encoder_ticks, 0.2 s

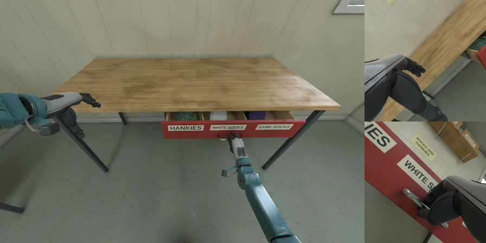R joints 18 9 -6 74 18 21 -8, 639 -254 669, 87 1 -50, 50 1 87, 0, tips 15 43 122, 21 49 123, 4 47 122. L joints 115 83 -94 136 52 -60 59, 519 302 932, 26 -3 -97, -96 8 -26, 96, tips 15 10 123, 21 -104 125, 4 -105 125. Torso joints 172. Base. Head 0 45. Camera 212 0 1226, 71 0 -71, 0 -100 0
2248,2150,1975,2893,2248,2287,1958,0,15,43,122,21,49,123,4,47,122,3352,2988,974,3593,2638,1362,2724,96,15,10,123,21,-104,125,4,-105,125,172,0,0,2048,2047,2559

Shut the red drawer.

2294,2150,1969,2848,2247,2284,1963,0,22,75,104,19,32,114,5,43,119,3352,2990,974,3594,2637,1363,2724,96,15,11,123,21,-104,126,4,-105,125,172,0,0,2048,2046,2559
